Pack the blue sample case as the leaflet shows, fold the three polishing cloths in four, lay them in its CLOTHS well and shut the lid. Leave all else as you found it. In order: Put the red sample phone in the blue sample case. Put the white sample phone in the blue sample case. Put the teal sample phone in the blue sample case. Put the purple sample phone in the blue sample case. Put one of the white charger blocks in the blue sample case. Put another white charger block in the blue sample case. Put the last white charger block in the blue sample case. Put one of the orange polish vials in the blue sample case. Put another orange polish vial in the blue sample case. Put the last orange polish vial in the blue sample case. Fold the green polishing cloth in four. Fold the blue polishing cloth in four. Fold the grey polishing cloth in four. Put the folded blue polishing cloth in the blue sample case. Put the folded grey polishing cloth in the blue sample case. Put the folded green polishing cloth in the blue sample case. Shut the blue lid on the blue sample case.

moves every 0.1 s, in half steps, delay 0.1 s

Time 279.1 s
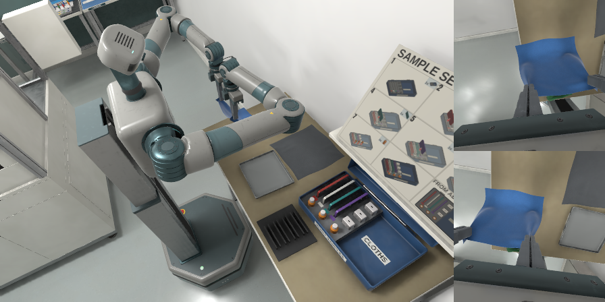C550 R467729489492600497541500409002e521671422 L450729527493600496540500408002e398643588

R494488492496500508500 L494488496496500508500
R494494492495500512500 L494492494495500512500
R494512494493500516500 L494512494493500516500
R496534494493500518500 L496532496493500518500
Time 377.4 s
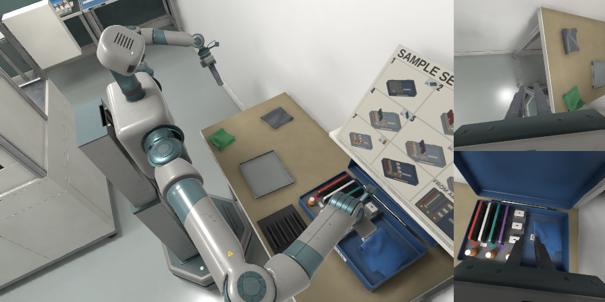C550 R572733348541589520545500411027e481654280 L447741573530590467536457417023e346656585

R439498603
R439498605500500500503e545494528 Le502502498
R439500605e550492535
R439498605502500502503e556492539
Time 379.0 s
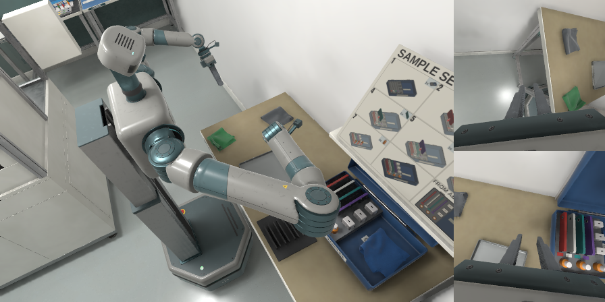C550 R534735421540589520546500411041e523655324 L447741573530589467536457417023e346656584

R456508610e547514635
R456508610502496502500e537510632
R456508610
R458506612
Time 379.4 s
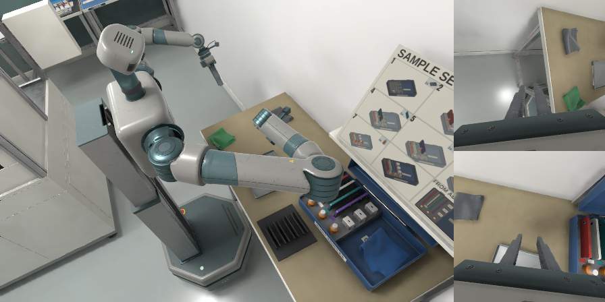C550 R527736441539590520547500412041e531657347 L447741573530589467536457417023e346655585

R458506612500498500500
R462510612e507518633
R470510613500498500500e500514628
R480512613500496500500e492512624
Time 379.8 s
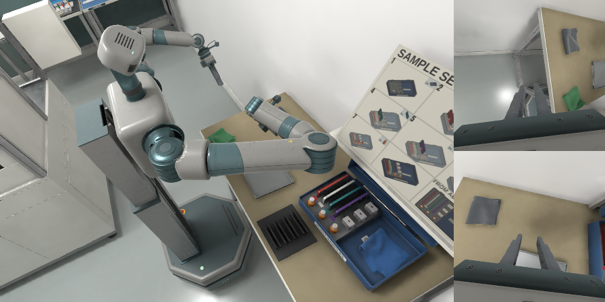C550 R520738461539590521548500412041e534660371 L447741573530589467536457417023e346656584

R484514613498496500500e488512618
R488514616e482514615
R490514616e476512615
R490514616500498500500
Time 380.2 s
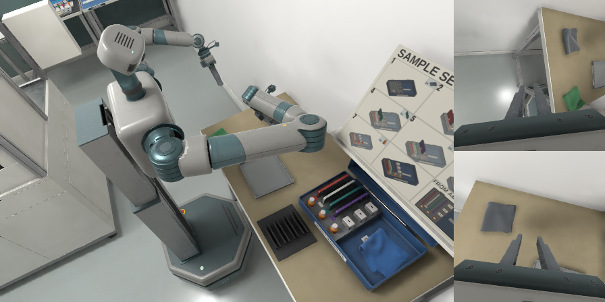C550 R518741481538590520549498413041e532662392 L447741573530590467536457417023e346655584

R488514616500498500500
R488514616500498500500
R488514616500498500500
R490516616500496498500e451516606
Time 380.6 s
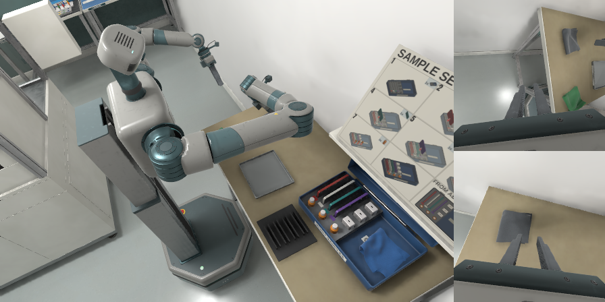C550 R516744501538591519550498413041e527665410 L447741573530590467536457417023e346655584

R492518614e447516601
R495528600500498498500e447522587
R498540580e452528570
R501546556
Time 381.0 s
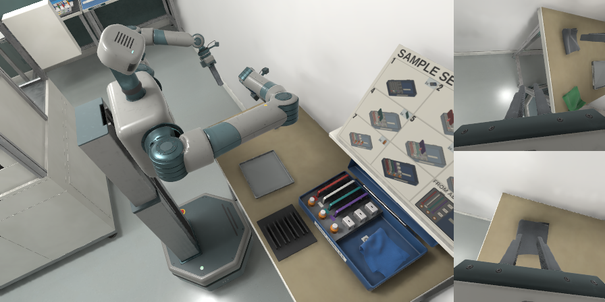C550 R515748520538591518551496414041e518668427 L447741573530589467536457417023e346655584

R502542536
R503530518
hold
R502504500
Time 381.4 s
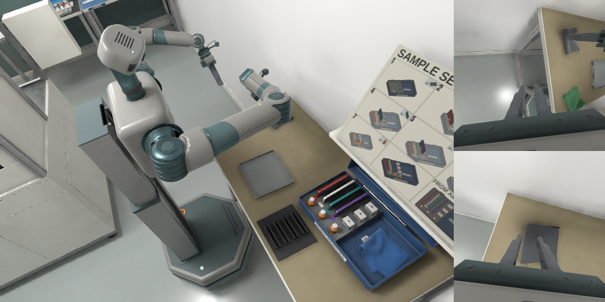C550 R515755527538591518551496414041e513672434 L447741573530589467536457417023e346656584

R500500498
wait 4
R500498496
hold
hold
R498498496
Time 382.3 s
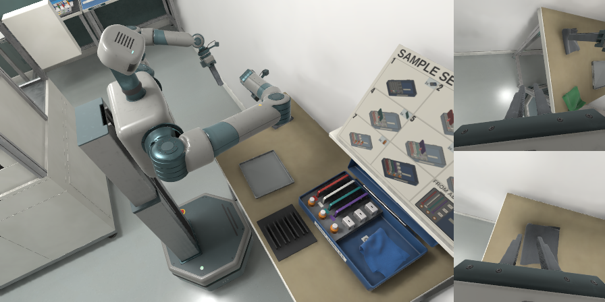C550 R515755527538591519551497414041e513673434 L447741573530589467536457417023e346656584

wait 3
R498502498
R498506498
R498514500
R500520500500502500500
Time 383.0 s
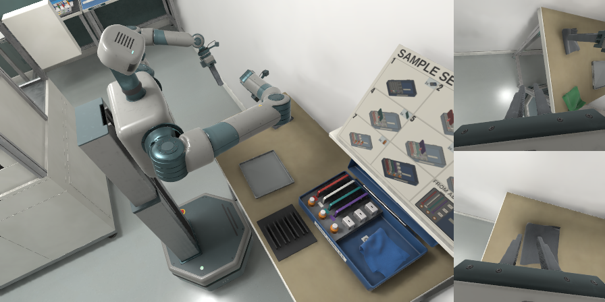C550 R515756527538591519551497414041e512674434 L447741573530589467536457417023e346656584

R500526500
R500530500
R498530500
R498528500
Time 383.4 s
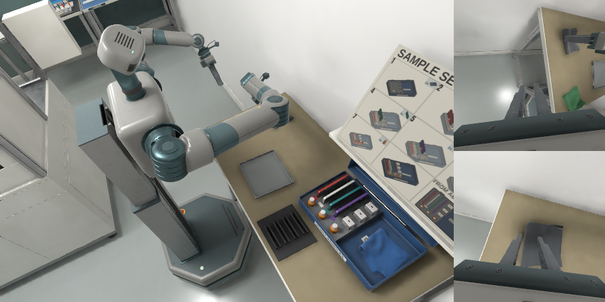C550 R515761527538591518550496413041e511677435 L447741573530589467536457417023e346656584

R498522498
R498514498
R498508498
hold
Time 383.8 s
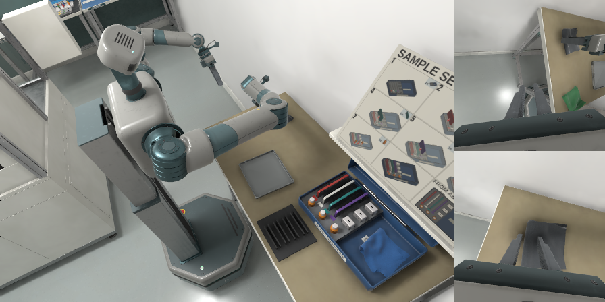C550 R515765527538591518550496413041e510680435 L447741573530589467536457417023e346656584

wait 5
R500500498
R500500496500502500494
R500498494
R502498492500500500494
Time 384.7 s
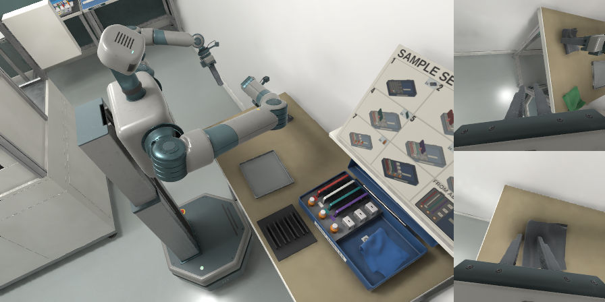C550 R515766527538591518550497413034e510680435 L447741573530589467536457417023e346656584

R503498490
R505498490500500500493
R505498490
R505498490500500500493
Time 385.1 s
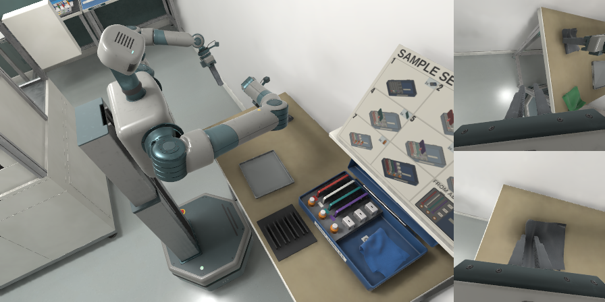C550 R516766526538591518550496413021e510680435 L447741573530589467536457417023e346656584

R505500488
R505500488500500500495
R503500488
R503500490500500500495
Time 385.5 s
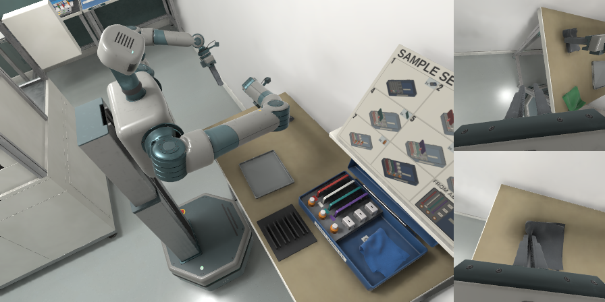C550 R517766525538591518550496413008e511680433 L447741573530589467536457417023e346656584

R503500490
R505500490
R503500490
hold
